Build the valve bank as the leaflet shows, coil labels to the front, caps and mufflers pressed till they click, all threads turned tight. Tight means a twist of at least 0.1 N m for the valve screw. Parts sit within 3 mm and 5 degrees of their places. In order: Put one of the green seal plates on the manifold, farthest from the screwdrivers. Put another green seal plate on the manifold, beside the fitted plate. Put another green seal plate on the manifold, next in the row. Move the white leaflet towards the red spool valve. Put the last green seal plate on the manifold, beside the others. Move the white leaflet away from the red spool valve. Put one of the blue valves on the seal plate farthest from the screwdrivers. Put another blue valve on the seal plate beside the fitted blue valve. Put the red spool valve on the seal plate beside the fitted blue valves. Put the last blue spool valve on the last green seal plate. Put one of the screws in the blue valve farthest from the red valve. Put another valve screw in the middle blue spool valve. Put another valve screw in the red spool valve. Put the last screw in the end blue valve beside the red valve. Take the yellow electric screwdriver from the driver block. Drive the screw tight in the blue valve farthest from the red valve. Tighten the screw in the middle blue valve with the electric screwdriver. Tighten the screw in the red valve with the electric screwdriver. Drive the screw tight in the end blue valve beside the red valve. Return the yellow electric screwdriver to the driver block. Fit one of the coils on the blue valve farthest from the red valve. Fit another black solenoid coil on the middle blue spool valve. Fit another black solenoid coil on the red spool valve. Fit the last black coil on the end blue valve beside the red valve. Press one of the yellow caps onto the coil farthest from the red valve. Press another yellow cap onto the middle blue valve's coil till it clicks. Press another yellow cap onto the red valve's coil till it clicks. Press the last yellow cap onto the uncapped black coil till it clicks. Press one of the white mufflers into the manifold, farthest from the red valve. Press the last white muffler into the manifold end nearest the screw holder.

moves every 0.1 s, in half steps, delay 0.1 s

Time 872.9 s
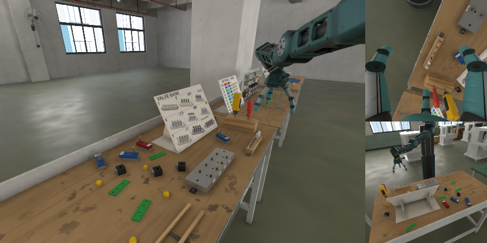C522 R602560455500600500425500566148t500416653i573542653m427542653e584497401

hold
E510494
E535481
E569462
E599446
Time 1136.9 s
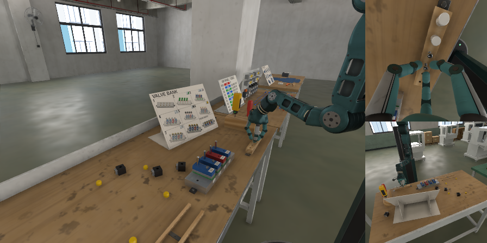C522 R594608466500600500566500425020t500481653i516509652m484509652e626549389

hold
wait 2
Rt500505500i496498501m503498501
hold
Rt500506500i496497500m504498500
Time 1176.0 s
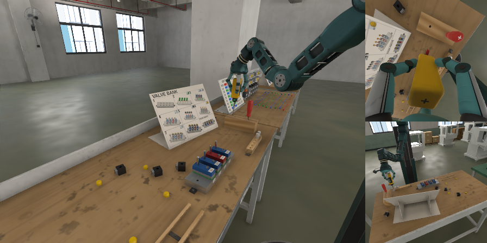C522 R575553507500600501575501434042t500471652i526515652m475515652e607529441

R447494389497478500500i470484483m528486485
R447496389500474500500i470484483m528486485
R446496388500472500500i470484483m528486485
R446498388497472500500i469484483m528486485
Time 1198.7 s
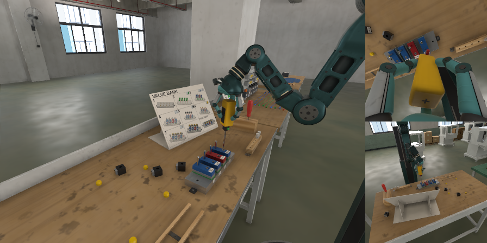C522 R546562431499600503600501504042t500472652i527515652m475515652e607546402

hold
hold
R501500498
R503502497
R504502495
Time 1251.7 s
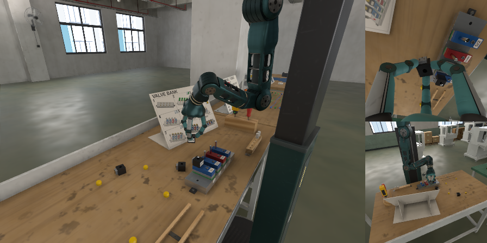C522 R511584430498600499571501429031t500472652i516509651m478513651e579548445

R537478454501410503500i488491494m512492495
R537488454501410503500i489491494m512492495
R536500456500414500500i489491493m512492494
R528514465500434500500i489491493m512492494
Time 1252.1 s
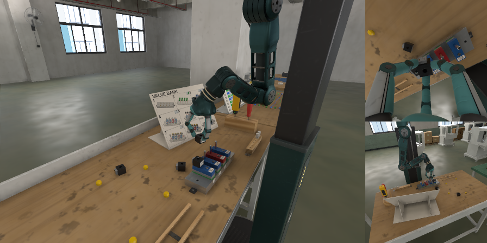C522 R519580420497600500599503488031t500472652i516509652m478513651e588546453

R518526476499456502500i489491493m512492494
R509526489497478501500i489491494m511492495
R504520497i489491494m511492495
Ri489491494m511492495
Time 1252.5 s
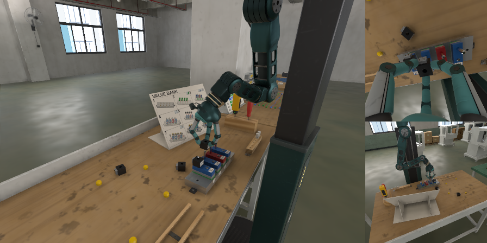C522 R523585416497600499599503517031t500472652i516509651m478513651e592544458

R500504500i489491494m512492495
Ri489491494m512492495
Ri489491494m512492494
Ri489490494m512492494
Ri490490494m512492494
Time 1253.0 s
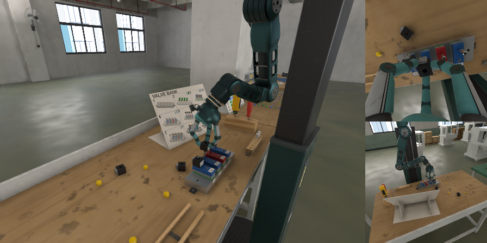C522 R523586416497600498599503516031t500472652i516509651m478513651e593543458

Ri490490494m511492494
Ri490490494m511492494
Ri490490494m511492494
Ri490490494m511492495
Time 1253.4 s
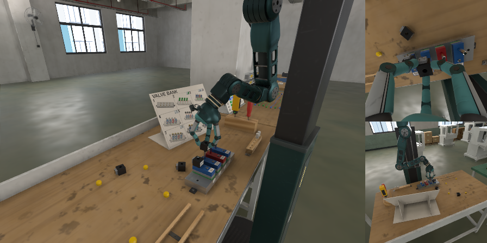C522 R523586416497600498599503516031t500472652i516509651m478513651e593543458

Ri490490494m511492495
R500500500501498498500i490490494m511492495
R500502500i490490494m511491495
R500506500i490490494m511491494
R500510500i490490494m511491494
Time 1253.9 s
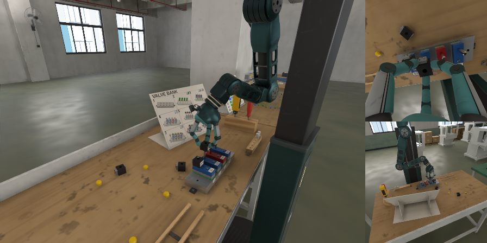C522 R523586416498600499598503517031t500472652i516509651m478513651e593543458

R500510500i490490494m511491494
R500510500i490489494m511491494
R502510501i490489494m511491494
R500510500i490489494m511491494
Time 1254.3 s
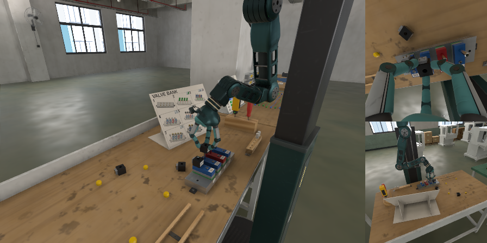C522 R523588416498600499598503517031t500472652i516509651m478512651e593543458

R501512498i491489494m511491495
R501512498i491489494m511491495
R503510499i491489494m511491494
R502510501i491489494m511491494
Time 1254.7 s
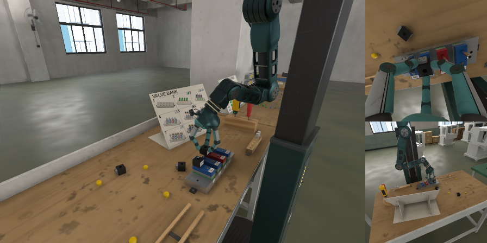C522 R522591416498600499598503517031t500472651i516509651m478512651e594543458

R501510498i491489494m511491494
R501510498i491489494m511492494
R501512498i491489494m511492494
R503512499t500513495i491489494m511492495
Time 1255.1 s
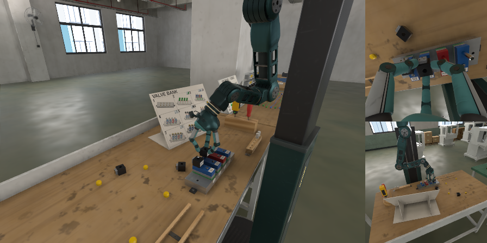C522 R522593416498600499598503517031t500472651i516509651m479512651e594543459

R503510499i491489494m510492495
R503510499t500512496i491489494m510492495
R501512498i491489494m510492495
R501512498i491489494m510492495
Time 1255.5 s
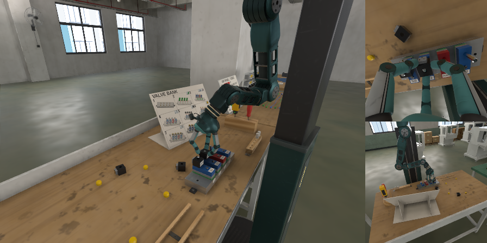C522 R522596416498600499598503517031t500472652i516509651m478512651e594543459

R503510499t500513495i491489494m510492495
R503510499i491489494m510492495
Ri491489494m510492495
Ri491489494m510492495
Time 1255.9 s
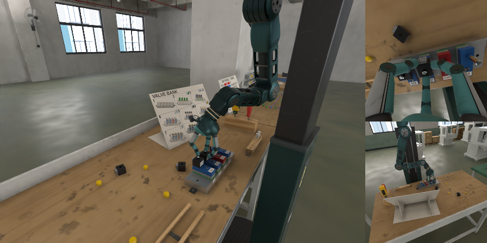C522 R522598416497600499598503517031t500472652i516509651m478512651e594543459

Rt500512495i491489494m510492495
Ri491489494m510492495
Ri492489494m510492495
Ri492489494m510492495
R500500500500500500500i492488494m510492495
Ri492488495m510492495
Rt500513495i492488495m510492495
Ri492488495m510492495
R500500500i492488494m510492495
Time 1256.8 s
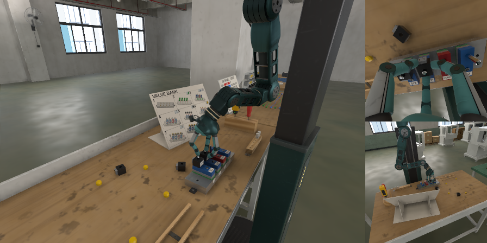C522 R522598416497600499598503517031t500472651i516509651m478512651e594543459

Ri492488494m510492495
Ri492488494m510492495
Ri492488494m510492495
Rt500512495i491491495m509492495
Rt500506498i496495498m504496498
Rt500499500i500500501m500500501
Ri501500500m499500500
Rt500499500i501501500m499501500
Rt500498499i502501499m498501499
Rt500499500
Rt500499500
Ri504502501m500500501
R500486500t500500501i507504501m499501502
R500466500i507504501m498501502
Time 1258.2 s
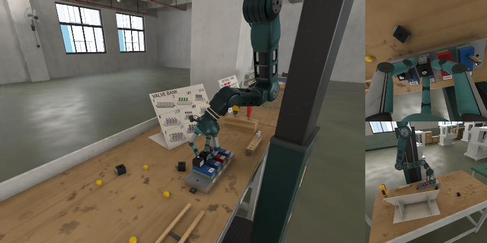C522 R522598416497600499598503517038t500469651i520511651m475514651e594543459

R490448510499524502500
R474438527498560503500
R458446538496586507500
R452464544497596510500
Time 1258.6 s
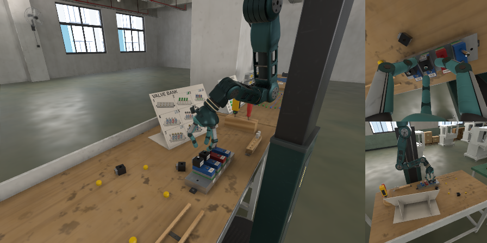C522 R520588419496600498600504497045t500469652i526515652m474515652e592544457

R449478547494598510500
R448486549493600512500
R447492550491600511500
R446498552489600512500
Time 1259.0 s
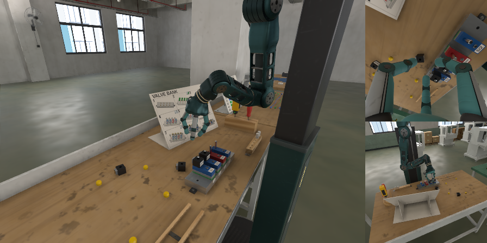C522 R509582428487599499573509432045t500469652i527515652m474515652e584547448

R445504554486598513500
R445510554485598515500
R451520546486584513500
R464528535489560508500
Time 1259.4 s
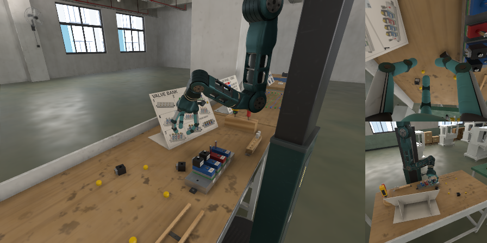C522 R497582440477597501507503400045t500469652i527515652m474515652e571549440

R479524521493536505500
R493512508
R499502502
hold
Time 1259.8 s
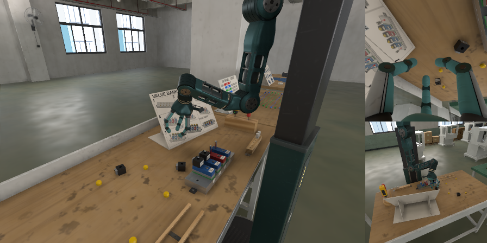C522 R492587445473596502477496403045t500469652i527515652m474515652e565549439

hold
R500504500
R500518500e500518500
R500534500e498536499
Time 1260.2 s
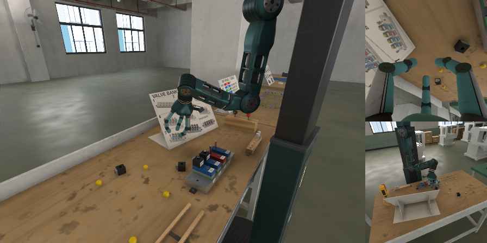C522 R492587445473596503477496403045t500469652i527515652m474515652e565549439

R500546500e500544500
R500552500e502542501
R500548500e502542501
R500542500e500542500
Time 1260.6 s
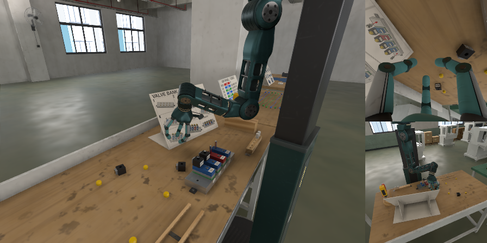C522 R492597445474596503477496403045t500469652i527515652m474515652e566558439

R500542500e500542500
R500540500e500542500
R500536500e498542499
R500528500e496542500
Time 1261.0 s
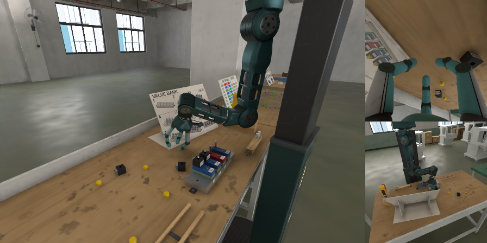C522 R492606445474596503477496403045t500469652i527515652m474515652e566567439

R500514500e496526500
hold
hold
hold
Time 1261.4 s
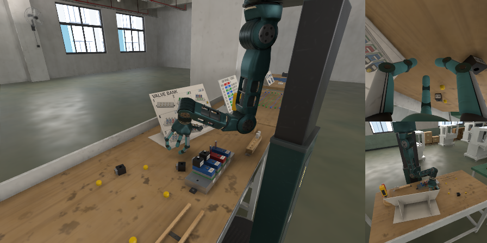C522 R492609445473596503477496403045t500469652i527515652m474515652e565573439

hold
R492484493499506511500t500498500i502501500m498501500
R478466486495514525500t500496500i504502500m496502500
R457462474481534542500
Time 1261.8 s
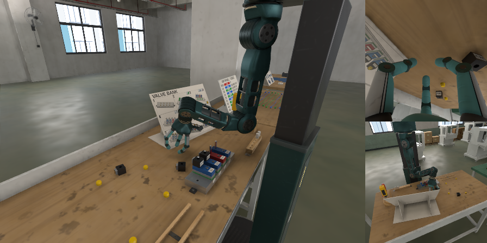C522 R490607444468595503474494404047t500468652i527516652m473516653e565572439

R442468465464552553500
R438476463449564550500
R445484467440568538500
R453490474434568528500
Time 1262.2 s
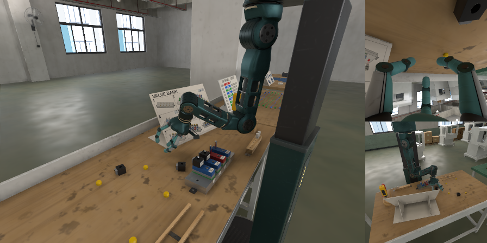C522 R478600436437578497448456427053t500465652i530517652m470517653e565572438

R457494478432568519500
R459494479431570510500
R460494478429570500500
R460496478430570491500
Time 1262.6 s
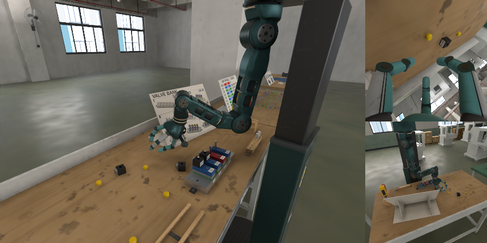C522 R468598431427568497432427491053t500465652i530518652m470517653e560572438

R460498478432570483500
R455496477438570472500
R452496476443568462500
R447498473453566449500
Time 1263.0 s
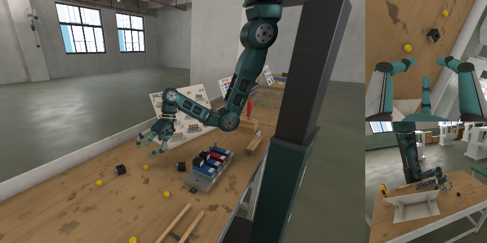C522 R459598426437578499436450558053t500465652i530518652m470517653e548570439

R443498471463560438500
R447500473477550439500
R452502476490540444500
R455504475495540451500
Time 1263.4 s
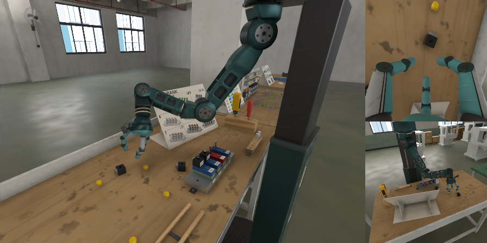C522 R449599420475597498456491589053t500465652i530518652m470517653e522559439

R448508471496562466500
R446516470497578477500
R456524476497568489500
R470530483499546497500
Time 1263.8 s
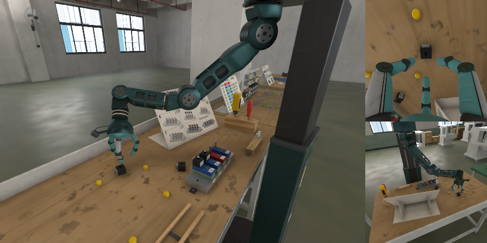C522 R438601414500600500500500600053t500465652i530518652m470517653e505545436

R488528493502522501500
R498520499501508503500
R501512503
hold
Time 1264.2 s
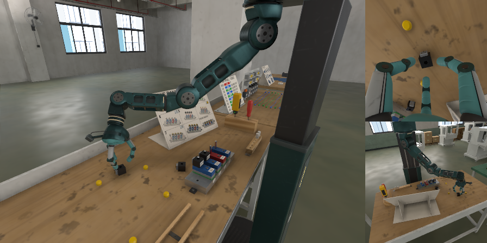C522 R436606412500600500515500599053t500465652i530518652m470517653e504543435

hold
R500500500
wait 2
R500508500
R500518500500498500500
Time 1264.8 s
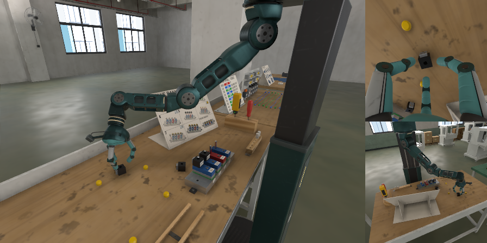C522 R435606413500600500515500599053t500465652i530518652m470517653e504544435

R500524500
R500526500
R500522500
R500514500
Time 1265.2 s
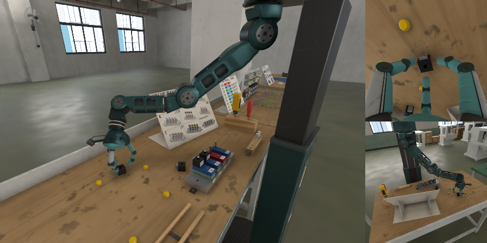C522 R435611413500600500514500599053t500465652i530518652m470517653e503543435

R500506500
hold
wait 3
Rt500505500i496498500m504497500
hold
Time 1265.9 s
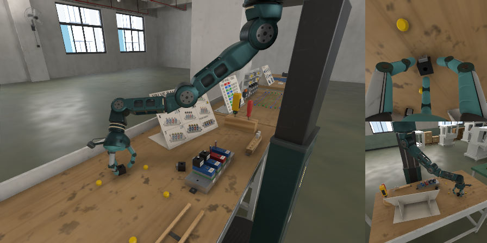C522 R435613413500600500514500599053t500465652i530518652m470517653e503542435

Rt500505500i496498500m504497500
Rt500505500i496498500m505497500
Rt500505500i496498500
Rt500505500i496498500m505497500
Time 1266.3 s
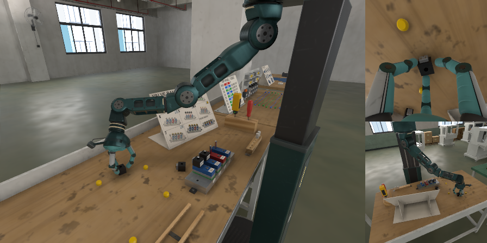C522 R435613413500600500514500599042t500471652i526515652m475514653e503542435

Rt500502500i496498500m505497500
Rt500499500i496498500m500500499
Rt500503499i497499499m504498498
Rt500509497i492495496m510494496
Rt500512496i489494495m514492495
hold
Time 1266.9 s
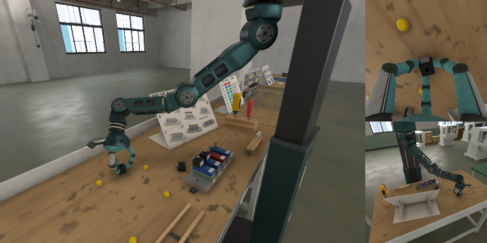C522 R435613413500600500514500599034t500474653i522512652m478513652e503542435

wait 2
Rm512493494
R500496500
R500480500500502500500
R503464502500508500500
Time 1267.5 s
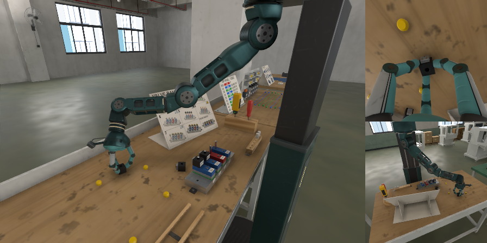C522 R435612413500600500514500599033t500474653i522512652m479512652e503542435

R516454504500528500500
R531450506501548498500t500512495i488493494m513492494
R544460508501566498500t500513495i487492494m515491493
R548474508500576500500t500514494i485491493m516490492
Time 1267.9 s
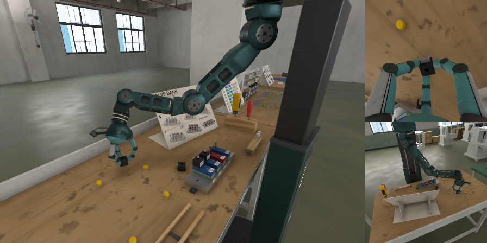C522 R439602414500600500539500592033t500475652i521512652m479512652e510550435

R540492506500568500500m516489492
R528504504500550500500m516489492
R514508503500530500500i486491493m516489492
Ri486491493m516489492
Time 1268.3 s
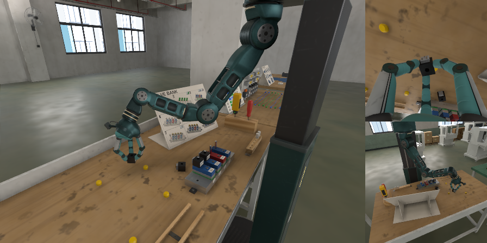C522 R447601415500600500575500566033t500475652i521512652m479512652e523560434

Ri486491493m516489492
Ri486491493m516489492
Ri486491493m516489492
Ri486491493m516489492 B495500500
Ri486491493m516489492 B484500500
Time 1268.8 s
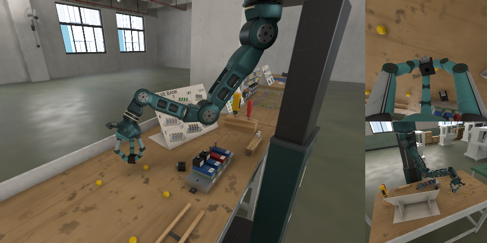C522 R447601415500600500577500564033t500475652i521512652m479512652e524560434

Ri486491493m516489492 B470500501
Ri486491493m515489492 B458500501
Ri486490493m515489492 B448500502
Ri486490493m515489492 B441500502
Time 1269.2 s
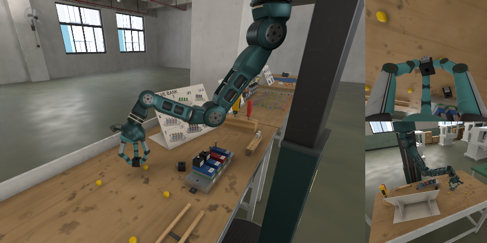C522 R455602408500600499577500564033t500475652i521512652m479512652e533560426

R504498497i486490493m515489492 B438500501
Ri486490493m515489492 B438500501
Ri486490493m515489492 B440500501
R499500502i486490493m515489492 B445500500
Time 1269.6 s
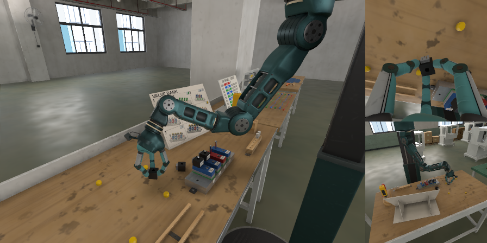C522 R475601389500600500576500565033t500475652i521512652m479512652e552560408

Ri486490493m515488492 B453500500
Ri486490493m515488492 B464500500
Ri486490493m515488492 B477500500
Ri486490493m515488492
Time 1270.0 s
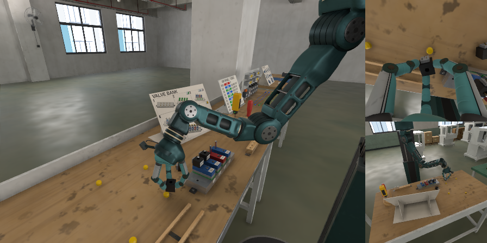C522 R490601374500600500576500565033t500475652i521512652m479512652e566560394

Ri486490493m515488492
Ri486490493m515488492
Ri486490493m515488492
Ri486490493m515488492
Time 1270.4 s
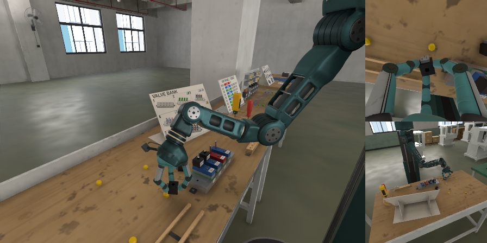C522 R491602373500600500576500565033t500475652i521512652m479512652e568560392

Ri486490493m515488492
Ri486490493m515488492
Rt500514494i486490493m515488492
Ri486490493m515488492
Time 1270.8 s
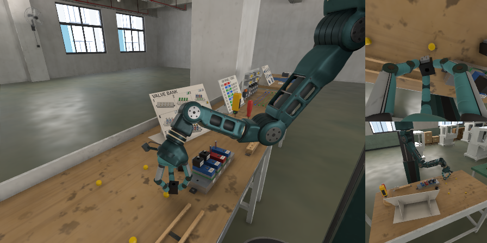C522 R491601373500600500576500565033t500475652i521512652m479512652e568560392

Ri486490493m515488492
R503494499i486490493m514488492
R505476503i486490493m514488492
R509456512500502500500i486490493m514487492
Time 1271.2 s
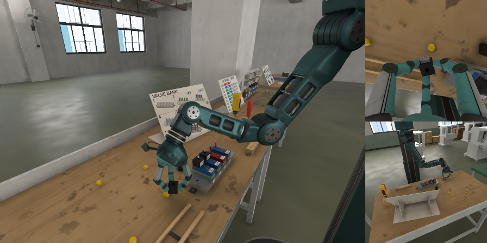C522 R491601373500600500576500565033t500475652i521512652m479512652e568560392

R523438536500508500500i487490493m514487492
R540428559500512500500i487490493m514487492
R556434577500516500500i487490493m514487492
R564448586501520498500i487489493m514487492
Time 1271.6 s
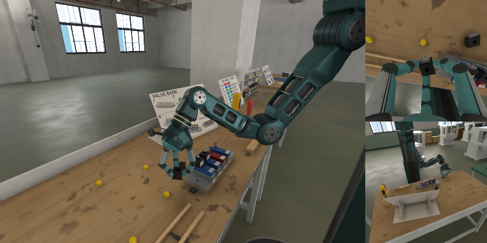C522 R496589380499600500579501561033t500475652i521512652m479512652e569561395

R568464591501524498500i487489493m514487492
R569474594499526497500i487489493m514487492
R568482595499528497500i487489493m514487492
R569490598501530498500i487489493m514487492
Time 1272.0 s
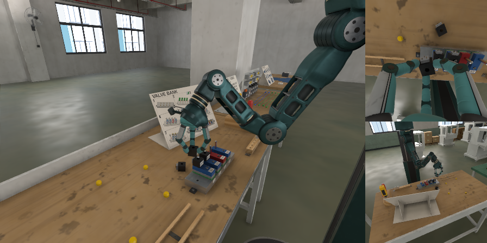C522 R510580399499600499588501547033t500475652i521512652m479512652e577565402

R570500596501532498500i487489493m514487492
R568508591501532498500i487489493m514487492
R552520570501524498500i487489493m514487492
R533530544501516498500i487489493m514487492
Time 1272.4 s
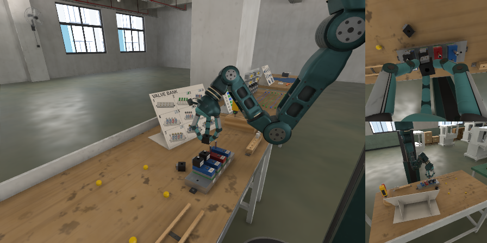C522 R525579419499600499597501525033t500475652i521512652m479512652e586568407

R516528520i487489493m514487492
R503520506i487489493m514487492
R499512502i487489493m514487492
R500504500i487489493m514487492
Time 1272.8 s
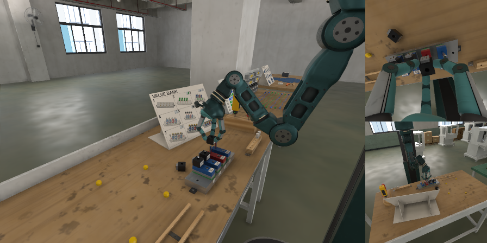C522 R529585425500600499598501518033t500475652i521512652m479512652e592570407

Ri487489493m514487492
Ri487489494m514487493
Ri487489494m514487493
Ri487489494m514487493
